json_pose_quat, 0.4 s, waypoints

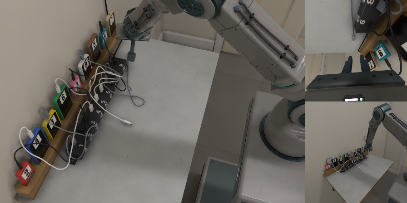R 625 -254 106, 36 -52 -77, 91 37 17, 23. Base. Camera 281 528 891, 18 -55 -81, -95 -31 -1
{"arm": {"position": [0.625, -0.254, 0.106], "rotation": [0.316, 0.548, 0.766, -0.116], "gripper": 0.023}, "base": [0.000, 0.000, 0.000]}

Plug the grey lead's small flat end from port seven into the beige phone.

{"arm": {"position": [0.636, -0.251, 0.048], "rotation": [0.337, 0.449, 0.806, -0.186]}}
